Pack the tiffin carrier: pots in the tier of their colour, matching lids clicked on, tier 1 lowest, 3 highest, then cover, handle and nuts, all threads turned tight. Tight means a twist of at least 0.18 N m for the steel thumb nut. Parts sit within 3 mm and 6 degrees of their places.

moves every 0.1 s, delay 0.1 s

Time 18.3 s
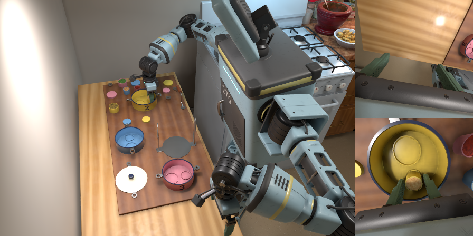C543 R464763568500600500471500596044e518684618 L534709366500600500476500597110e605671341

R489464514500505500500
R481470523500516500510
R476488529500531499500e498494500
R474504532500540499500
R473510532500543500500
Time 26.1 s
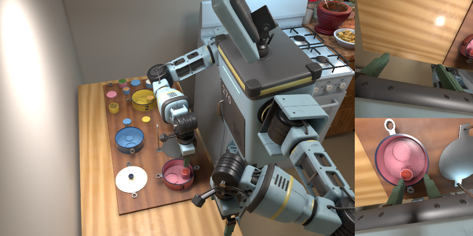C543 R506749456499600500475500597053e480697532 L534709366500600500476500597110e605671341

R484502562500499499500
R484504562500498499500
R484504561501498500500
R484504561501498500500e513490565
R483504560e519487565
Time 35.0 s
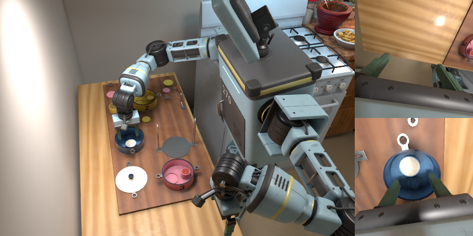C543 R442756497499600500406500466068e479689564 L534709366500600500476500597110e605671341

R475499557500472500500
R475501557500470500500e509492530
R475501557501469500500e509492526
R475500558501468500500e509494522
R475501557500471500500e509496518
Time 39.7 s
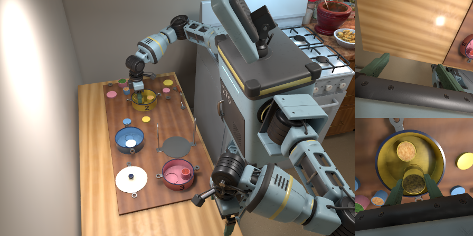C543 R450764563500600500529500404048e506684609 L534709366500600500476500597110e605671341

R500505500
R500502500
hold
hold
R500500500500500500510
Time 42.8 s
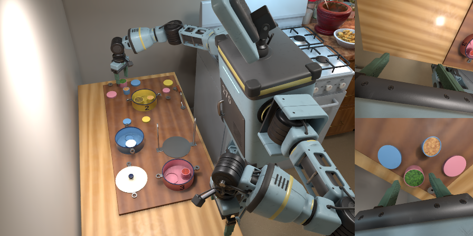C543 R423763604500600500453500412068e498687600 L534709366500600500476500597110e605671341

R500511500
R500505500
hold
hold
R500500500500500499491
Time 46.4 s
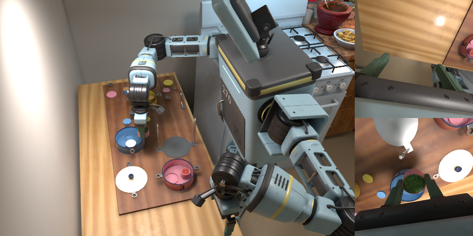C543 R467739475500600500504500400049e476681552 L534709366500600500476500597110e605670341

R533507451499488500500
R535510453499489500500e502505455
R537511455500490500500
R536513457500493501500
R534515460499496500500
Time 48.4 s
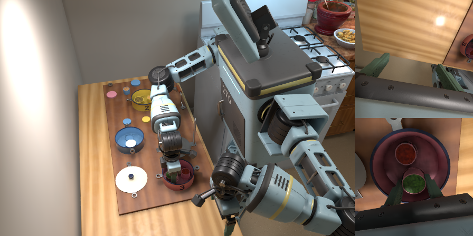C543 R495766441500600500525500403049e484697517 L534709366500600500476500597110e605671341

hold
hold
R500501500500500500510
R500501500500500500509
hold
hold
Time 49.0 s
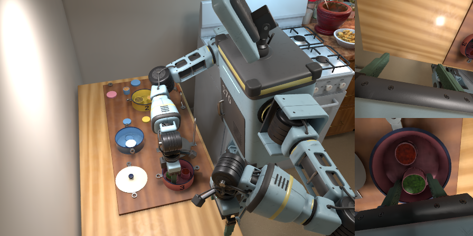C543 R495766441500600500525500403058e484697517 L534709366500600500476500597110e605671341

R500493500e498493500
R500481500e496486500
R496467504
R490456510
R478457521500501500496
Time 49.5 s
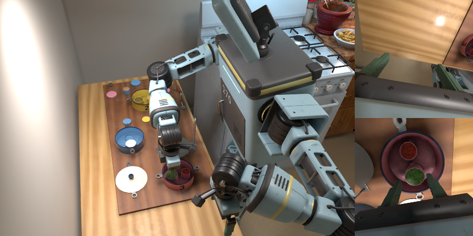C543 R491750444499600499525499403058e481689519 L534709366500600500476500597110e605670341

R466468532500503500500
R460481542500506500500
R460490547501508499500
R464495551501510499500
R468499554500513500500e499495552
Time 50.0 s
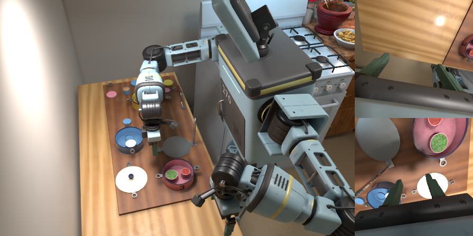C543 R472742466500600500513500401054e476683543 L534709366500600500476500597110e605670341

R473502556500515500500e503495553
R476504558500516500500
R478505559500515500500
R480507559501515500500
R481507559501516500500
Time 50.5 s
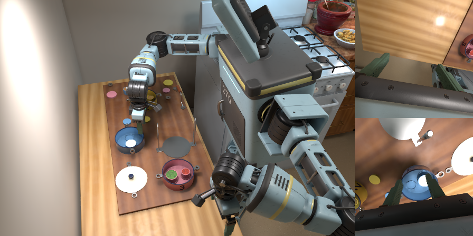C543 R459744498500600500484500401054e480682572 L534709366500600500476500597110e605671341

R481507559500516500500
R481508559500515500500e520497541
R482508560500515500500e521496537
R482507560500516500500e522497533
R482507559500515500500
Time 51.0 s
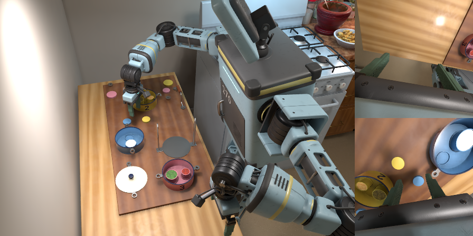C543 R448748531500600499455499411054e491681594 L534709366500600500476500597110e605671341

R482508560501515500500
R482508560501515500500
R481508560500514500500
R481508560500511500500
R482508560501508500500e510498510
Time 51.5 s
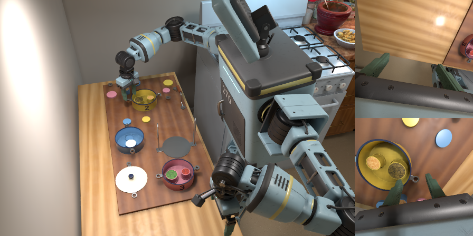C543 R437753567501600500433500426054e501682605 L534709366500600500476500597110e605671341

R482507558501506500500e506498506
R484506550500504501500e503500503
R488504537
R493502522
R497501508501500500500
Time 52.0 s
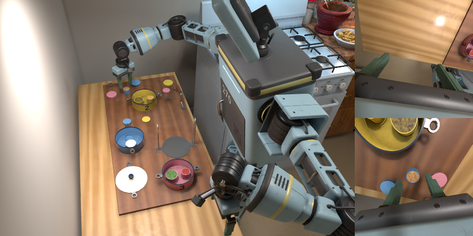C543 R430756587500600499429500429054e503682606 L534709366500600500476500597110e605670341

hold
R500500500
hold
R501505499
R502512497
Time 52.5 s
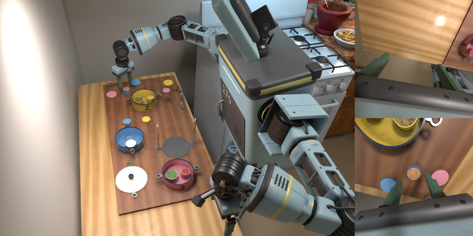C543 R430757587500600500429500429054e502682606 L534709366500600500476500597110e605670341

R502518497
R501521498
R500518499500500500487
R500513500
R500508501
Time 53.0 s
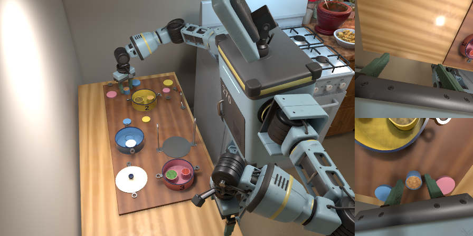C543 R431765587500600500429500430041e501686605 L534709366500600500476500597110e605671341

R500504500
hold
hold
R500499500500500500491
hold
R500500500
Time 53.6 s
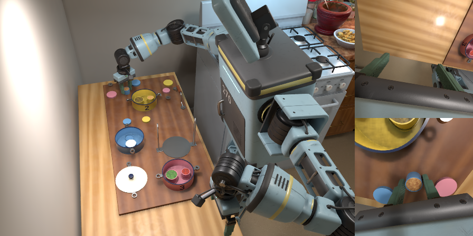C543 R431766587500600500429500429035e501686604 L534709366500600500476500597110e605671341

hold
R500500500500500500496
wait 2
R500489500
R500476499
R501464491
R503459480500501500500
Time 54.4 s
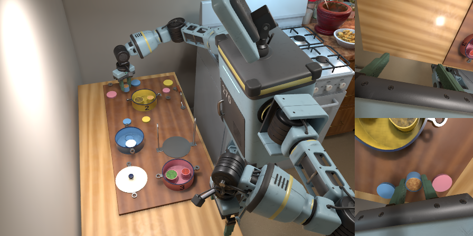C543 R431755584500600500429500430035e503683606 L534709366500600500476500597110e605671341

R505469463500503500500e496488499
R508485449500506499500e490493492
R509496441500510499500
R508500440499513500500
R508503441499514499500
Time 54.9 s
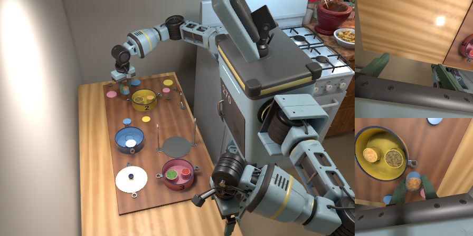C543 R435749558500600500420500441035e497681601 L534709366500600500476500597110e605671341

R508503442500514499500
R508502441500514500500e479503474
R508502441499514500500e479502471
R508502441499514500500e480504467
R507501442500513500500e481505464
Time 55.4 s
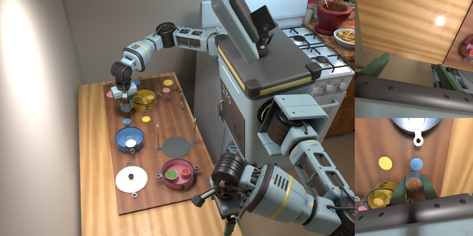C543 R440750523500600500406500466035e487683586 L534709366500600500476500597110e605671341

R508502443500510500500e482505462
R507503447499507500500e484505463
R505501458499504500500
R504501473
R502500487
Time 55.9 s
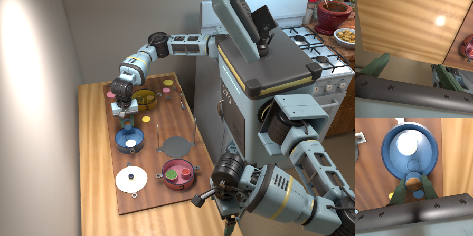C543 R443751501500600500403500475035e480685568 L534709366500600500476500597110e605671341

hold
R500500500
hold
R500502500
R500512500501500500500
R500523500
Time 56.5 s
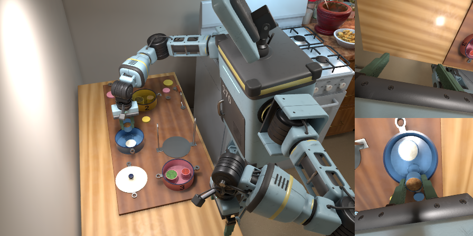C543 R443752500500600500403500475035e479686567 L534709366500600500476500597110e605670341

R500528500
R499527500
R500521500
R501513500
R500505500
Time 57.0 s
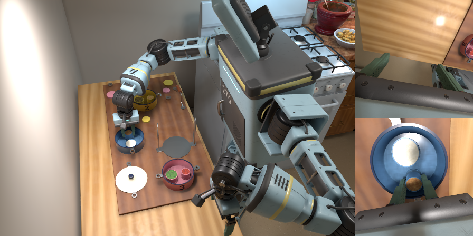C543 R444765500500600501403500475035e480693565 L534709366500600500476500597110e605671341

R500502500
R500501500501500500500
hold
hold
R500500500500500500510
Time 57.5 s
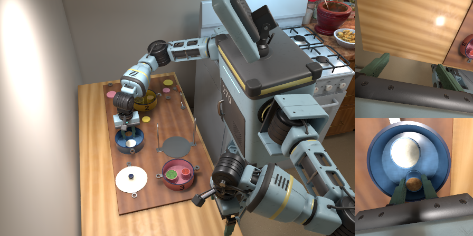C543 R443766500500600501403500475035e480693565 L534709366500600500476500597110e605671341

R500500500500500500509
hold
R500500500
R500498500
R500488500
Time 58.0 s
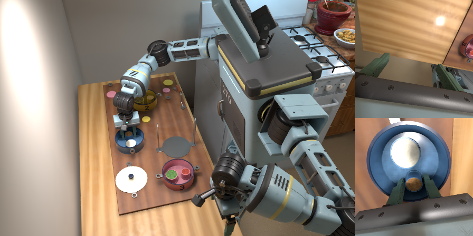C543 R444766500500600501403500475044e480693565 L534709366500600500476500597110e605671341

R499476502500501500500
R498468509500504500500e499482512
R497467516500510500500e501481517
R496479520500524500500e504489518
R496494519499537500516e505498515
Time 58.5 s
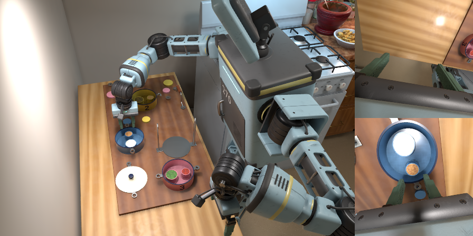C543 R442751506499600501400499494044e480685571 L534709366500600500476500597110e605671341

R498503517499543499500e505503512
R497504515500544499500e504503510
R497504513500544500500
R497505513500544500500
R497504513500544500500
